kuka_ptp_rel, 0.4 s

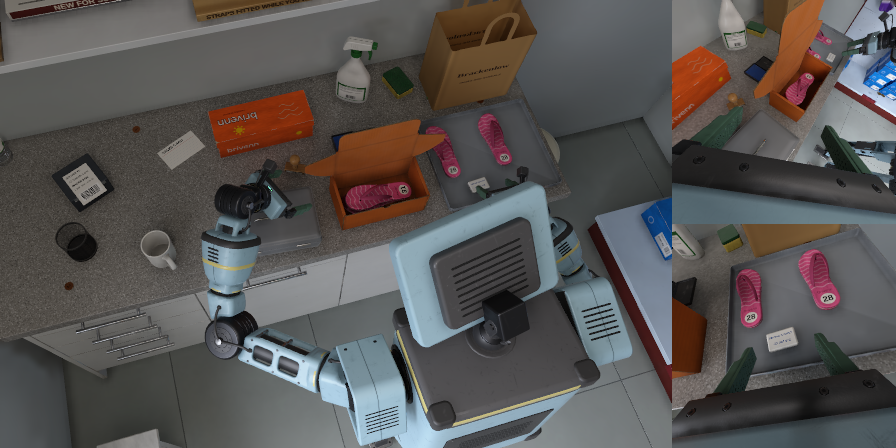R joints 22 36 -11 126 -157 82 28, 486 -308 84, 72 1 -69, 1 -100 -1, 82. L joints 70 52 -29 93 -81 87 -33, 522 288 285, 31 -67 -67, -91 -41 0, 110. Torso joints 506. Base. Camera -140 418 1638, 37 -14 -92, -27 -96 4

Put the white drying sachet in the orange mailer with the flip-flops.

R: PTP_REL {A1 1.89, A2 -0.95, A3 -2.04, A4 -5.57, A5 0.78, A6 -4.51, A7 -3.05}
L: PTP_REL {A1 0.03, A2 -0.04, A3 -0.02, A4 -0.10, A5 -0.02, A6 0.02, A7 -0.06}
